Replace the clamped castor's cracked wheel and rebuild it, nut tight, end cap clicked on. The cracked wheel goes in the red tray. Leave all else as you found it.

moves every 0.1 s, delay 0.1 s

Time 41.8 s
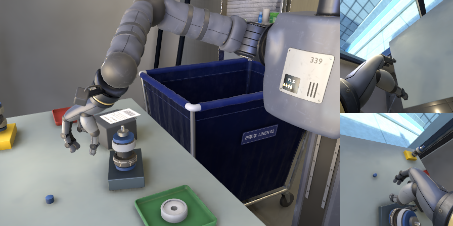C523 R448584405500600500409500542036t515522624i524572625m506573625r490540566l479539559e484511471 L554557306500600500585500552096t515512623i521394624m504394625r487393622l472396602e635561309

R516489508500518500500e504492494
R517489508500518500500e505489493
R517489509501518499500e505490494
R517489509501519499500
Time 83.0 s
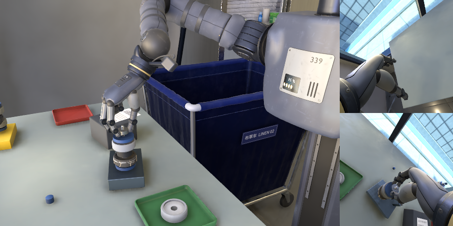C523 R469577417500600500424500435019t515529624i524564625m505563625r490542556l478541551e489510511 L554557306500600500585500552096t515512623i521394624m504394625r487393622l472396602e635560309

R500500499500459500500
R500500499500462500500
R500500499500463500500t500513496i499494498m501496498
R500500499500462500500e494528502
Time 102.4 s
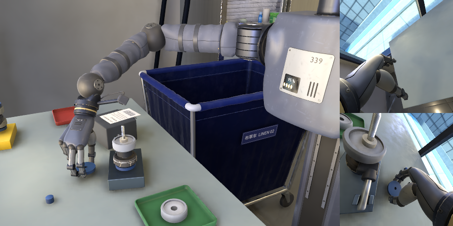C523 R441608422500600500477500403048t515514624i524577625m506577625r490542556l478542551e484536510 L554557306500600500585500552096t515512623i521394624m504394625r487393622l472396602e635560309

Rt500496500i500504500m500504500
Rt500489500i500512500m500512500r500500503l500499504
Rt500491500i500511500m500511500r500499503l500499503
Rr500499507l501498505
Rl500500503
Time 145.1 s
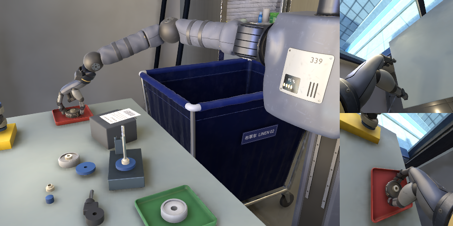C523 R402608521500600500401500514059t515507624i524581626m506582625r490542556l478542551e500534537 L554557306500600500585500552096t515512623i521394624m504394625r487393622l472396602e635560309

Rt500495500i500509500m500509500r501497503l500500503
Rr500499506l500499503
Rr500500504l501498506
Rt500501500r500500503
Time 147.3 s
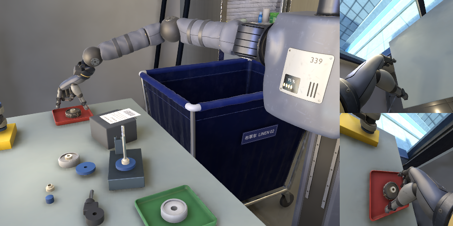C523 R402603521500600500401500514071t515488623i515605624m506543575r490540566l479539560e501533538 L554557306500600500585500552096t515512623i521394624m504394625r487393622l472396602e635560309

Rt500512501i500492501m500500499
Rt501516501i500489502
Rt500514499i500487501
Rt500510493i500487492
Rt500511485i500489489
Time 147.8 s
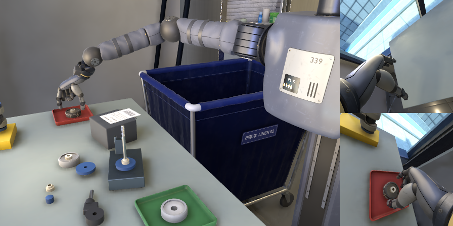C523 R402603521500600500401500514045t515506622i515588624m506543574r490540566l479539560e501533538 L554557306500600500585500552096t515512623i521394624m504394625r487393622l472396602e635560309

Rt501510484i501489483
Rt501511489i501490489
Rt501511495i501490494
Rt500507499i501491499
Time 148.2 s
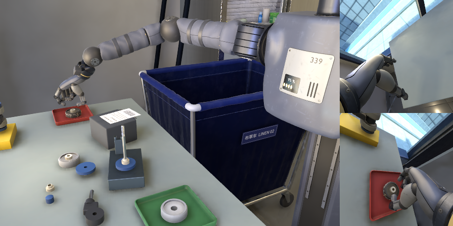C523 R402603521500600500401500514023t516520607i516574608m506543574r490540566l479539560e501533538 L554557306500600500585500552096t515512623i521394624m504394625r487393622l472396602e635560309

Rt501508500i501495500
Ri501495500
Rt500496499i500498499
Rt500498498i501495498m500500498r500500498l500500498
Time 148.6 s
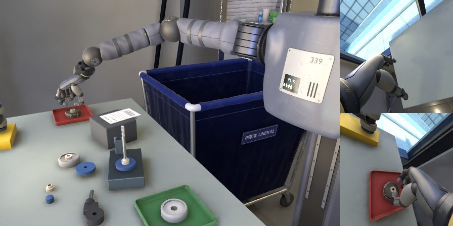C523 R402603521500600500401500514013t517527607i517567608m506543574r490540566l479539560e501533538 L554557306500600500585500552096t515512623i521394624m504394625r487393622l472396602e635560309

Rt500501500i500498500m500501500r500500501l500499500
Rt500503501i500499501m500500501r500500501
Rt501503501l500500501
Rt500502499i500497499m500500499r500500499l500501499
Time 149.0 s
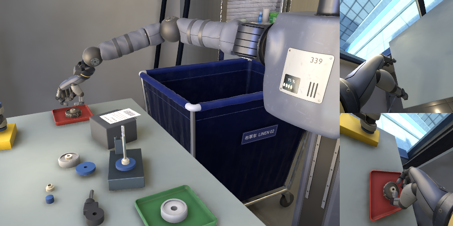C523 R402603521500600500401500514011t517528606i518564607m506544574r490540566l478539559e501533538 L554557306500600500585500552096t515512623i521394624m504394625r487393622l472396602e635560309

Rt500502500i500500499m500501500r500501500l500501500
R501500501i500501500m500500501r500500501
R501501503m500500501r500500501
R501502504
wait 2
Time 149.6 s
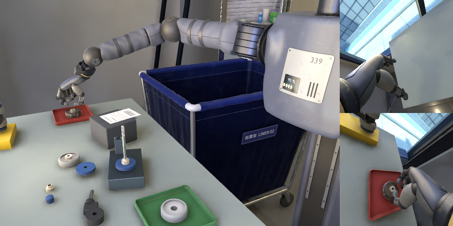C523 R402604522500600500401500514011t517529607i518566608m506544575r490540566l478540560e501533539 L554557306500600500585500552096t515512623i521394624m504394625r487393622l472396602e635560309

hold
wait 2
R500506500
R500511499
R500512499
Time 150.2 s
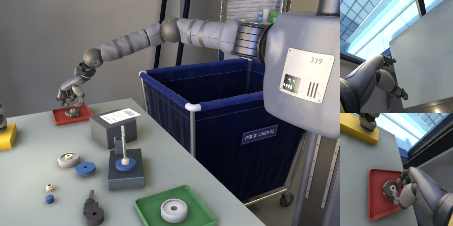C523 R402606522500600500401500514011t517529607i518566608m506544574r490540566l478540560e501534538 L554557306500600500585500552096t515512623i521394624m504394625r487393622l472396602e635560309

R500510500
R500507500
R500505500
hold
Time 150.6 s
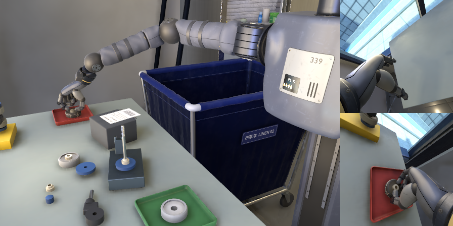C523 R402609522500600500401500514011t517529607i518565607m506544574r490540566l478540560e500535537 L554557306500600500585500552096t515512623i521394624m504394625r487393622l472396602e635560309

hold
hold
Rt500505500i500496501
hold
Rt500503500i500496501
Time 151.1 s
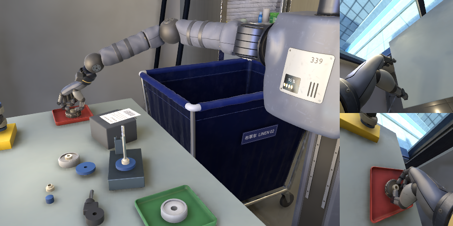C523 R402609522500600500401500514009t517531607i518565607m506544574r490540566l478540560e500535537 L554557306500600500585500552096t515512623i521394624m504394625r487393622l472396602e635560309

Rt501499499i501495500
Rt501499499i500499499r500500499
Rt501502498i501497498m500500498r500500497l501500498
R501499499m500500497
R500494499t500504499i500497499m500500497r500500497l501500497
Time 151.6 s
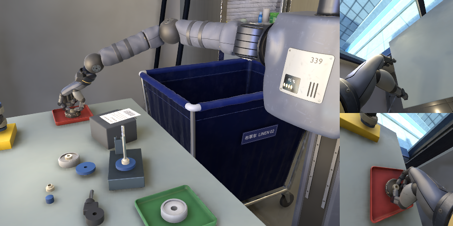C523 R402610522500600500401500514007t518531606i518562607m506544574r490540565l479540559e500535537 L554557306500600500585500552096t515512623i521394624m504394625r487393622l472396602e635560309

R500487500m500500497r500500497
R500481500m500500497r500500497l500500498
R500471500i500496499m500500497r500500497l500500498
R500460500m500500497r500500497l500500498
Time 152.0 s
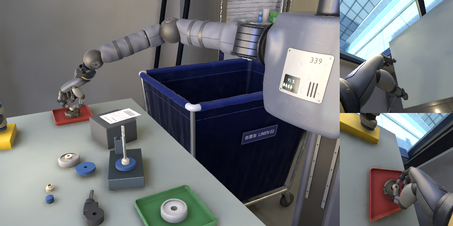C523 R402605522500600500401500514006t517532606i518562607m506544570r490540562l479540556e501534538 L554557306500600500585500552096t515512623i521394624m504394625r487393622l472396602e635560309

R501452500i501496499m500500497l500501498
R501448499
R505449492500499500500m500501498r500501499l500501498
R512453482
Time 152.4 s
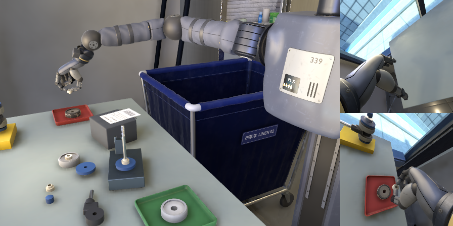C523 R403583521500600500401500514006t517532606i518561608m506544566r490540559l479541554e504531542 L554557306500600500585500552096t515512623i521394624m504394625r487393622l472396602e635560309

R519464472500498500500
R525477464500497500500m500500499r499501499
R529489458500497500500e505498504
R530497456500497499500e504497503
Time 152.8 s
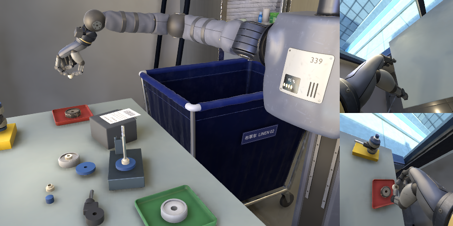C523 R411570509499600500401499510006t517532606i518561608m506545565r490541558l478541552e507530544 L554557306500600500585500552096t515512623i521394624m504394625r487393622l472396602e635560309

R530500455500497499500
R531501455500497499500
R531500455500497500500
R531500455500496500500
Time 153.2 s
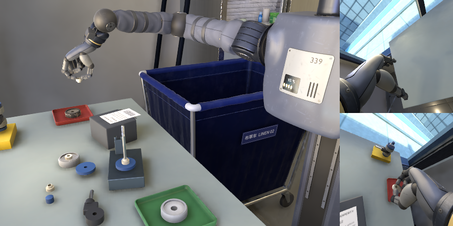C523 R425569490500600500400500506006t517532606i518561608m506545564r490542558l478541552e507529544 L554557306500600500585500552096t515512623i521394624m504394625r487393622l472396602e635560309

R530500455499496499500
R530500455499497499500
R531501455500497499500e488488487
R531500455500497500500e486485483
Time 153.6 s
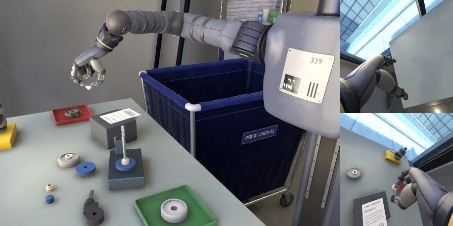C523 R438570470500600500400500502006t517532606i518561608m506545564r490542558l478541552e503526540 L554557306500600500585500552096t515512623i521394624m504394625r487393622l472396602e635560309

R530499456500497500500e485486481
R530500456500496499500e483486476
R530500455500496499500e482485472
R531500455500497500500e482484469
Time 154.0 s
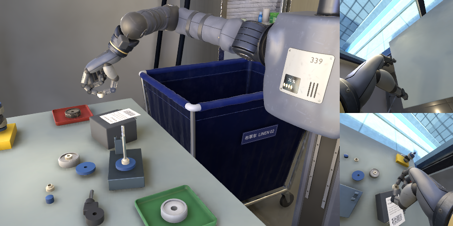C523 R449569454500600500400500497006t517532606i518561608m506545564r490542558l478541552e498521533 L554557306500600500585500552096t515512623i521394624m504394625r487393622l472396602e635560309

R531500455500497500500e482484465
R530500455500497500500e483484462
R530500456500497499500e485484459
R531500456499497499500
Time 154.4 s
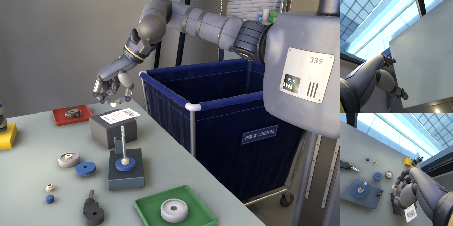C523 R463569435499600501400499493006t517532606i518561608m506545564r490542558l478541552e490514517 L554557306500600500585500552096t515512623i521394624m504394625r487393622l472396602e635560309

R530499455499496500500
R530500455500496500500
R531500455500497500500e494488449
R531500456500497500500e498488448
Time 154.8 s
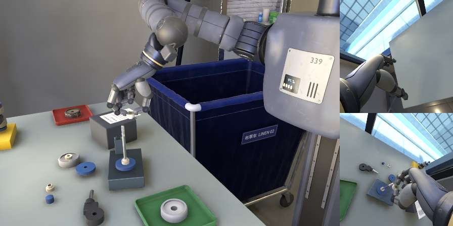C523 R477569413500600500401500487006t517532606i518561608m506545564r490542558l478541552e485508492 L554557306500600500585500552096t515512623i521394624m504394625r487393622l472396602e635560309

R531500456500497500500e501491449
R530500456500497500500e504494448
R529506457500497500500e505499450
R528514458499497500500e506505451
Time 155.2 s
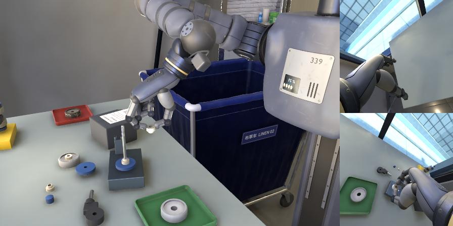C523 R491570394500600501401500483006t517532606i518561608m506545564r490542558l478541552e486505469 L554557306500600500585500552096t515512623i521394624m504394625r487393622l472396602e635560309

R523527465499497499500e506512457
R516539476
R509548488500499500500
R503550496
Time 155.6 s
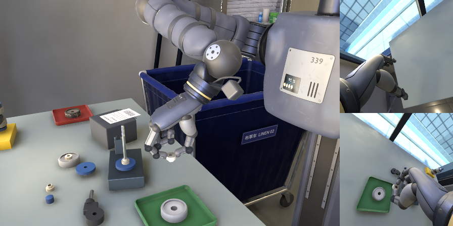C523 R500583381500600501402500480006t517532606i518561608m506545564r490542558l478541552e488513454 L554557306500600500585500552096t515512623i521394624m504394625r487393622l472396602e635560309

R500544500
R500533501t500503499i500496497r500501500e499518493
R500521501e499510497
R500511500e500504498
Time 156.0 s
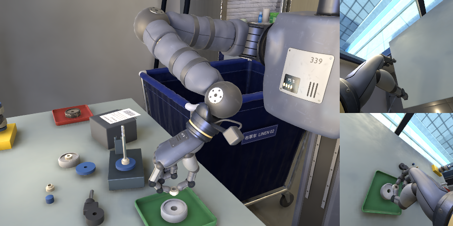C523 R500599381500600501402500479006t517532606i518561608m506545564r490542558l478541552e487521451 L554557306500600500585500552096t515512623i521394624m504394625r487393622l472396602e635560309

R500505500e500503499
R500502500
hold
hold
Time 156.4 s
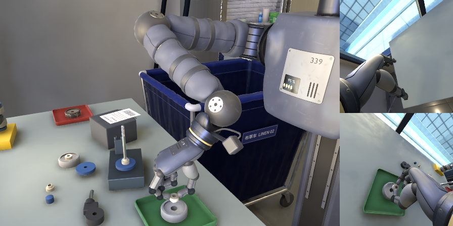C523 R500602381500600500402500479006t517532607i518561607m506545564r490542558l478541552e487523450 L554557306500600500585500552096t515512623i521394624m504394625r487393622l472396602e635560309

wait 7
R500508503
R500516505
R500516504
R500511501
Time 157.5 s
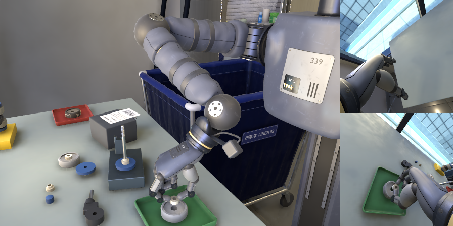C523 R500605382500600500402500479006t517532607i518561607m506545564r490542558l478541552e487525450 L554557306500600500585500552096t515512623i521394624m504394625r487393622l472396602e635560309

R500508500
R500506500
R500503500
hold
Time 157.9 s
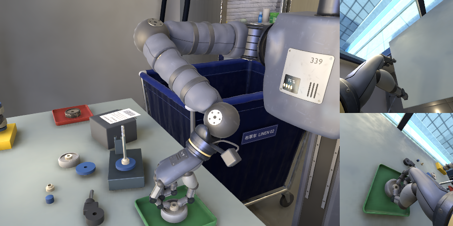C523 R500609382500600500402500479006t517532607i518561607m506545564r490542558l478541552e487527450 L554557306500600500585500552096t515512623i521394624m504394625r487393622l472396602e635560309

hold
Rt500502499i500498499
Rt500500499i500499500
Rt500498500i500501500
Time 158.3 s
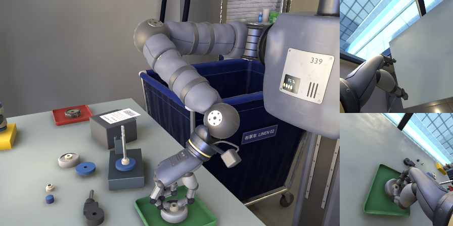C523 R500609382500600500402500479006t517532606i518561607m506545564r490542558l478541552e487527450 L554557306500600500585500552096t515512623i521394624m504394625r487393622l472396602e635560309

Rt500497501i500503500
hold
Rt500498500
R500497500
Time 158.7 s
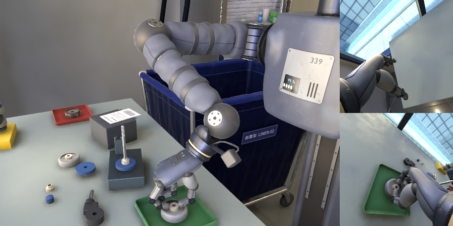C523 R500609382500600500402500479010t517530607i518564607m506545564r490542558l478541552e487527450 L554557306500600500585500552096t515512623i521394624m504394625r487393622l472396602e635560309

R500493500
R500489500m500499503r500500502l500500502
R500488501m500499506r500498503l500499504e501490501
R500489500i500501500m500499507r500499503l500499503
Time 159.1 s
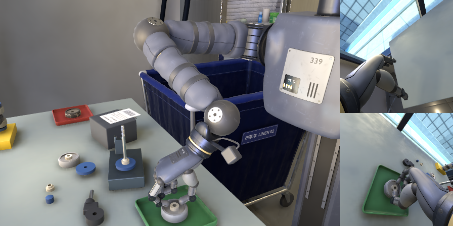C523 R500607382500600500402500479011t517528606i518564607m506544565r490542558l478541553e487526450 L554557306500600500585500552096t515512623i521394624m504394625r487393622l472396602e635560309

R500492500m500500506
R500496500m500500504r500500502l500500502
Rr500500502
Rr500500502
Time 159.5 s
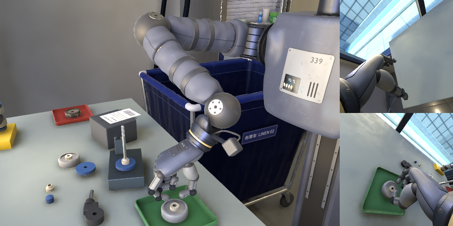C523 R500604382500600500402500479011t517528606i518565607m506543573r490541562l478540556e487523451 L554557306500600500585500552096t515512623i521394624m504394625r487393622l472396602e635560309

Rr500500502l501500502
Rr500500502
Rr500500502
Rm500500501l500499501
Rr500499501
Rr500499501
Rt500500501i499501502l501500500
Rt501494509i499509511m499501511
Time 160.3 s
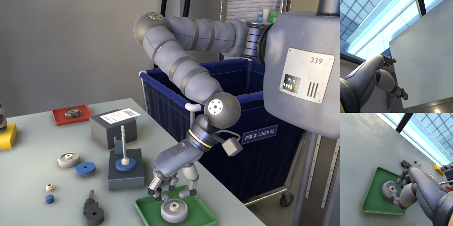C523 R500604382500600500402500479011t518528607i518566608m506543574r490540566l478539559e487523451 L554557306500600500585500552096t515512623i521394624m504394625r487393622l472396602e635560309

Rt501479517i501524518m498514534
Rt500468516i504534514m499544547
Rt498468507i505526505m501558537
Rt497481500i505513499m502547515
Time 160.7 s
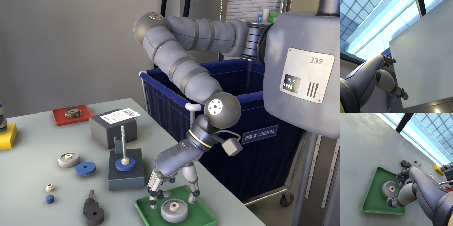C523 R500604382500600500402500479080t518497625i520601626m505582624r490540566l479539559e487523451 L554557306500600500585500552096t515512623i521394624m504394625r487393622l472396602e635560309

Rt498491497i503505498m501525501
Rt499496499i502503499
hold
hold
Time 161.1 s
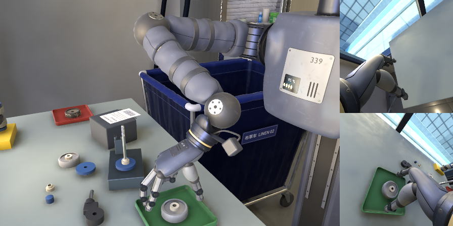C523 R500604382500600500402500479096t516488623i523603625m506606625r490540566l479539559e487523451 L554557306500600500585500552096t515512623i521394624m504394625r487393622l472396602e635560309

R500499500t500503501i500499500m500499500
R500497499500503500500t500515501i500491500m500490500
R501495499500507500500t500516501i500489500m500488500
R502495499500509500500i500491499m500488500
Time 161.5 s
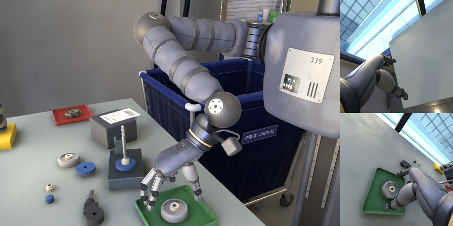C523 R500602382500600500401500484081t516500624i523595626m506598625r490540566l479539559e487523450 L554557306500600500585500552096t515512623i521394624m504394625r487393622l472396602e635560309

R502496499500508500500i500497499m500495500
R501497499500505500500m500499500
R500498499500503500500i500499500m500497500
hold
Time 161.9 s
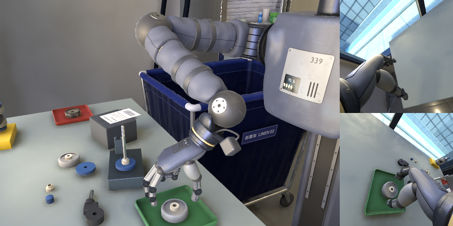C523 R501601381500600500400500493073t516504624i523591625m506593625r490540566l479539559e488523448 L554557306500600500585500552096t515512623i521394624m504394625r487393622l472396602e635560309

hold
hold
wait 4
R500506500
R500513500
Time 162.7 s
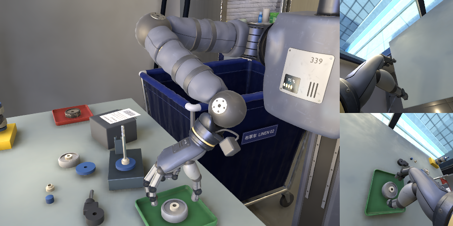C523 R501601381500600500400500493072t516504624i523590625m506590625r490540566l479539559e488523448 L554557306500600500585500552096t515512623i521394624m504394625r487393622l472396602e635560309

R500515500
R500512500
R499508500
R500505501
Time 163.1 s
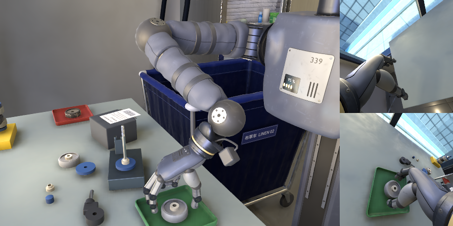C523 R501606381500600500400500493072t516504624i523590625m506590625r490540566l479539559e488527447 L554557306500600500585500552096t515512623i521394624m504394625r487393622l472396602e635560309

hold
hold
hold
Rt499506500i500494500m501495500
hold
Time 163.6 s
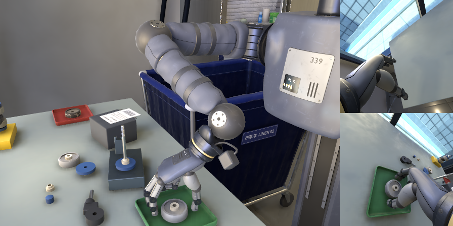C523 R501608381500600500400500493069t515505624i523589625m506589625r490540566l479539559e488528447 L554557306500600500585500552096t515512623i521394624m504394625r487393622l472396602e635560309

Rt500506500i500494500m500495500
Rt500505500i500494500m500495500
Rt500505500m500495500
Rt500505500i501495500m500495500
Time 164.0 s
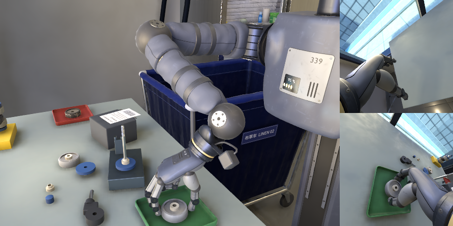C523 R501608381500600500400500493056t515511624i523582625m506582625r490540566l479539559e488528447 L554557306500600500585500552096t515512623i521394624m504394625r487393622l472396602e635560309

Rt500499500i501500500m500495500
R500500500t500505500i500498500m500498500
Rt501511499i499496500m500497499r500500497l500500498
Rt501517499i499493500m500495499
